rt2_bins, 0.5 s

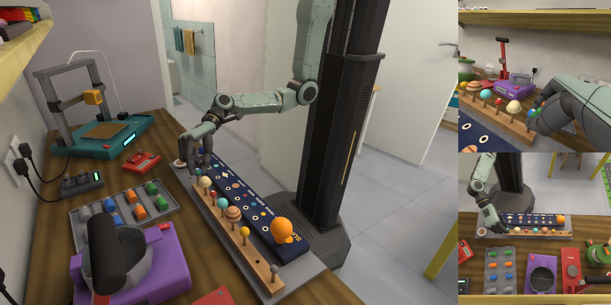R 573 174 89, 23 55 -80, 87 25 42, 8, tips 20 36 149, 21 74 150, 8 53 85, -14 48 75. Camera 711 796 520, -32 -80 -51, -92 38 -2

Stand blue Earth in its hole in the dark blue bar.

0 120 143 191 128 128 142 255 128 128 128 128 128 128 128 128 128 128 129 127
